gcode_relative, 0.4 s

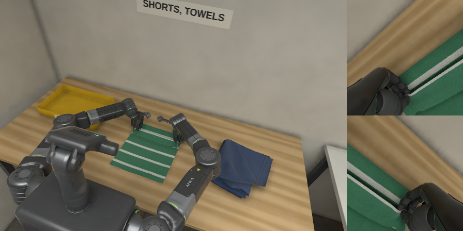R 637 -107 27, -25 -1 -97, 97 1 -25, 0, tips 15 49 121, 26 57 125, 4 59 126, -13 52 122, -27 53 109. L 636 131 25, -25 0 -97, -97 0 25, 0, tips 14 -47 121, 20 -60 126, 4 -57 125, -12 -51 122, -28 -54 109. Base. Camera -166 -300 1010, 70 19 -69, 33 -94 8

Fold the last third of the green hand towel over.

T1 G91 G1 X2.3 Y-0.3 Z-0.1
T2 G91 G1 X2.2 Y-0.2 Z0.5
